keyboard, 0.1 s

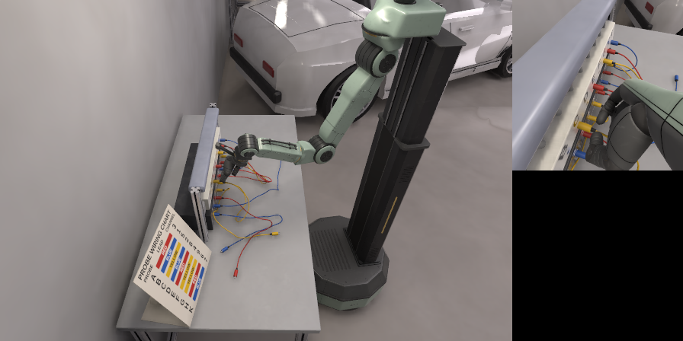R -156 987 1003, -46 84 -28, 4 34 94, 7, tips 22 37 129, 24 73 131, 8 53 78, -14 51 69. Base. Camera 1977, -1 68 73, 100 1 0

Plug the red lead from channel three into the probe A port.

> a1 r10 s5 i1 q4 j1 z3 thumb 0 -4 0 index 0 3 0 middle 0 0 2 ring 0 0 2
